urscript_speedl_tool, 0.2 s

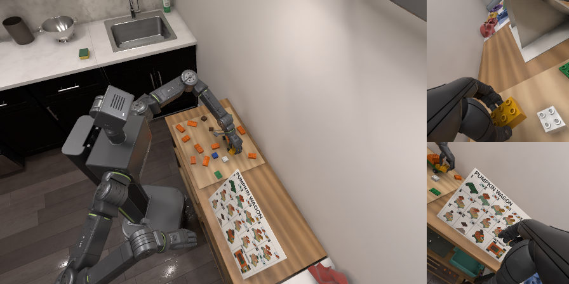R -104 917 169, 0 100 0, 94 0 33, 81, tips 13 -10 103, 18 89 104, 3 90 105, -11 90 102, -24 88 86. L 146 1155 706, 2 100 -2, -69 3 73, 26, tips 12 -20 104, 20 -58 105, 5 -59 105, -9 -35 47, -18 -35 43. Base. Camera 2068, 2 83 55, 100 -2 0

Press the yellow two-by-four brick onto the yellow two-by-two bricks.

speedl(in_tool([0.000, 0.000, 0.000, 0.00, 0.00, 0.00]), a=5) # right
rq_move(0) # right
set_thumb([0.000, 0.000, 0.000]) # right
set_index([0.000, 0.000, 0.000]) # right
set_middle([0.000, 0.000, 0.000]) # right
set_ring([0.000, 0.000, 0.000]) # right
set_little([0.000, 0.000, 0.000]) # right
speedl(in_tool([-0.070, 0.047, -0.010, -0.01, 0.01, 0.71]), a=5) # left
rq_move(218) # left
set_thumb([0.000, 0.000, 0.000]) # left
set_index([0.000, 0.000, 0.000]) # left
set_middle([0.000, 0.000, 0.000]) # left
set_ring([0.000, 0.000, 0.000]) # left
set_little([0.000, 0.000, 0.000]) # left
set_base([0.000, 0.000, 0.00])
